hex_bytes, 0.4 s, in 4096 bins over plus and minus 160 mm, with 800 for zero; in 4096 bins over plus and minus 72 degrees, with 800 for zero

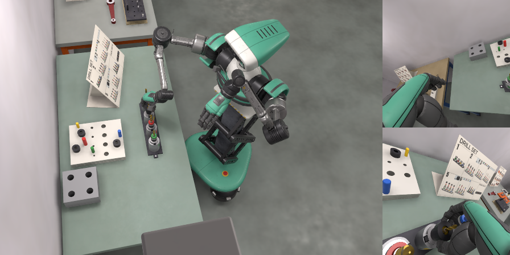R -109 1690 1155, 0 100 0, -80 0 60, 35, tips 14 21 124, 24 71 126, 6 71 125, -10 41 57, -21 40 52. L 183 1294 855, 0 100 0, 74 0 67, 96, tips 15 12 123, 21 -106 124, 4 -106 125, -13 -107 122, -28 -104 102. Base. Camera 1834, 7 85 52, 100 -8 0

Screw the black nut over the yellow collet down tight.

7FD8038017FF80AD42C9480C8057F58008008008008008007F580B7F3800800800800800800800800800000800800800800800800800800800800800800800800800800800800
